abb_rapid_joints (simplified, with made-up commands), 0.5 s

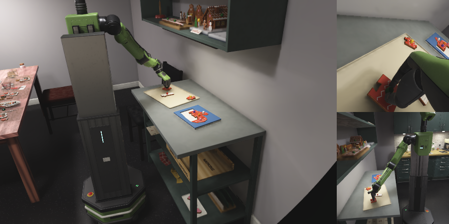R joints 21 32 42 -84 126, 371 -554 43, 9 -2 -100, -78 -62 -5, 5, tips 15 32 124, 16 59 125, 7 44 71, -10 40 63. Torso joints 931. Base. Camera -1635 -175 835, 88 -17 -45, -21 -98 -5
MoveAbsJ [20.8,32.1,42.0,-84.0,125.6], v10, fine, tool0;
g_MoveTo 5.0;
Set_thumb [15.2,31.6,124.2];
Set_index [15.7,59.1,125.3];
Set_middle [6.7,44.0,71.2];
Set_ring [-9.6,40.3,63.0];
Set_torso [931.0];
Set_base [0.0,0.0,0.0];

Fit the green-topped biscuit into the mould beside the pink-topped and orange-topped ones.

MoveAbsJ [17.7,33.6,52.7,-93.0,126.1], v100, fine, tool0;
g_MoveTo 0.0;
Set_thumb [15.7,35.5,123.5];
Set_index [15.8,55.9,124.3];
Set_middle [6.7,43.9,70.9];
Set_ring [-9.7,40.3,62.7];
